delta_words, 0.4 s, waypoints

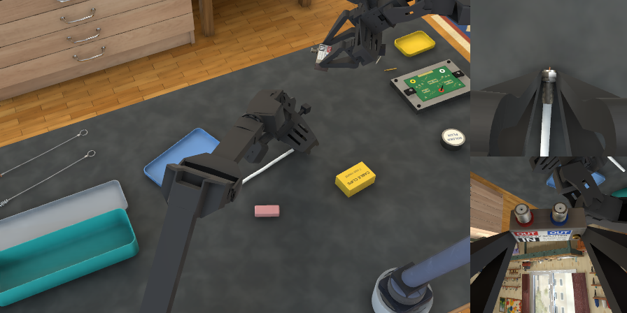R 142 729 842, -73 67 14, -19 0 -98, 54. L 109 995 845, 34 91 23, 59 -2 -81, 13. Camera 1007, -3 77 63, 100 4 0

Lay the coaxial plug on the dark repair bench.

R right 0 tipaway 0 close 10 L right 4 near 3 tipnear 1 open 17
